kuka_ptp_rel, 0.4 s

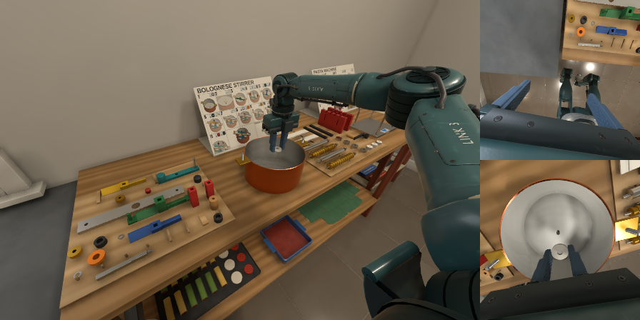R joints 110 45 -120 65 -71 82 14, 561 -382 131, -1 0 -100, 1 -100 0, 31. L joints 130 64 -89 124 -53 109 -113, 291 248 310, 0 0 -100, 0 -100 0, 110. Torso joints 333. Base. Head -24 36. Camera 109 -36 477, 74 -33 -59, -41 -91 0

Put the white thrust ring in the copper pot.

R: PTP_REL {A1 -2.08, A2 -0.32, A3 -0.01, A4 -0.59, A5 -0.32, A6 -1.85, A7 -0.20}
R: GRIP(20.8)
L: PTP_REL {A1 -0.01, A2 -0.05, A3 -0.01, A4 -0.03, A5 0.00, A6 -0.01, A7 0.01}
